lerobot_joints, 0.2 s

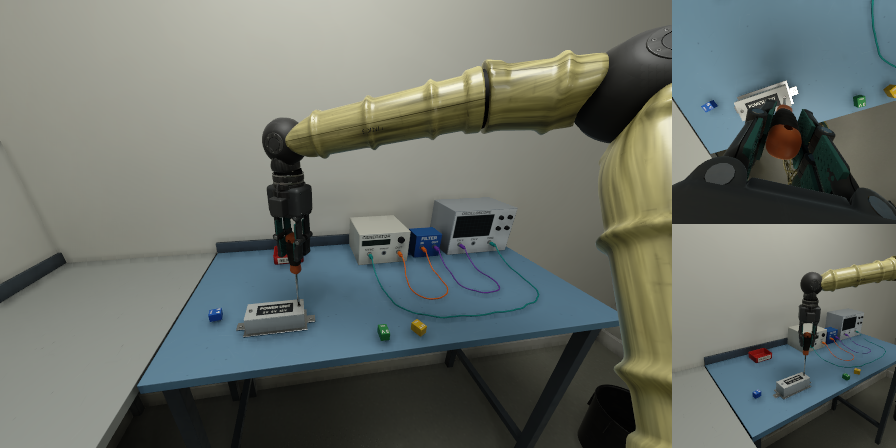R joints 143 25 59 104 134 79 98, 636 -12 219, 1 0 -100, -60 -80 0, 31. Torso joints 457. Base. Camera 141 -18 483, 91 -17 -39, -18 -98 0
{"j1.pos": 142.6, "j2.pos": 25.1, "j3.pos": 59.1, "j4.pos": 103.8, "j5.pos": 134.5, "j6.pos": 78.7, "j7.pos": 97.8, "grip.pos": 28, "t1.pos": 457.4, "forward.pos": 0.0, "left.pos": 0.0, "turn_left.pos": 0.0}

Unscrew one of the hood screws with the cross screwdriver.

{"j1.pos": 140.4, "j2.pos": 26.0, "j3.pos": 61.5, "j4.pos": 103.7, "j5.pos": 133.0, "j6.pos": 80.1, "j7.pos": 87.5, "grip.pos": 19, "t1.pos": 456.9, "forward.pos": 0.0, "left.pos": 0.0, "turn_left.pos": 0.0}
